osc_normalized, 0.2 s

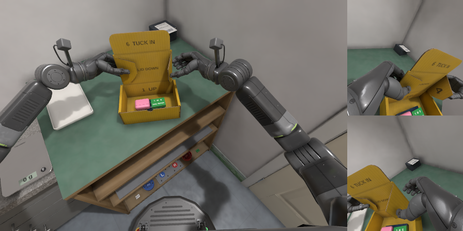R 564 -34 990, 13 89 -44, 99 -15 0, 54, tips 15 11 125, 21 80 125, 4 80 125, -12 81 121, -27 83 109. L 568 141 991, 7 -89 -44, -100 -9 1, 3, tips 15 -32 124, 22 -50 125, 4 -51 125, -12 -52 121, -27 -52 109. Base. Head -2 52. Camera 89 -16 1365, 58 -1 -82, -4 -100 -1

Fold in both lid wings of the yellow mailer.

[-0.021, -0.116, 0.006, 0.002, 0.001, -0.261, -0.15, -0.001, -0.006, 0.000, 0.000, 0.000, 0.000, 0.000, 0.000, 0.000, 0.000, 0.000, 0.000, 0.000, 0.000, 0.000, 0.000, 0.000, 0.000, 0.000, 0.000, 0.000, 1.00, 0.000, 0.000, 0.000, 0.000, 0.000, 0.000, 0.000, 0.000, 0.000, 0.000, 0.000, 0.000, 0.000, 0.000, 0.000, 0.000, 0.000, 0.000, 0.000, 0.000]
